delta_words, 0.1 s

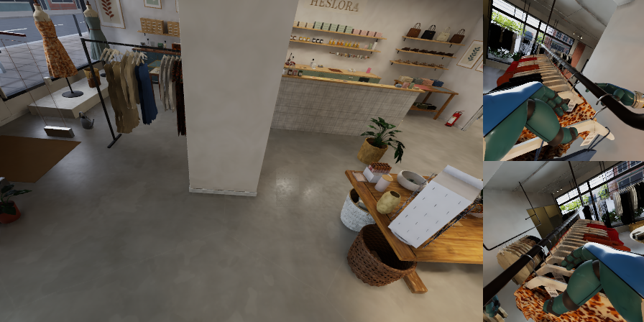R 278 261 -1274, 1 43 -90, -100 0 -1, 75, tips 15 2 124, 21 92 126, 4 92 125. L 376 275 -1442, -1 42 91, 100 0 1, 37, tips 15 -21 124, 21 -73 125, 4 -73 125. Base. Camera 2126, 7 61 79, 99 -11 0

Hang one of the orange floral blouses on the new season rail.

R left 1 down 18 near 32 tipaway 0 close 1t500500501m500500500 L left 1 down 17 away 28 tipaway 0 open 1t500500500i500500500m500500500 B500500500
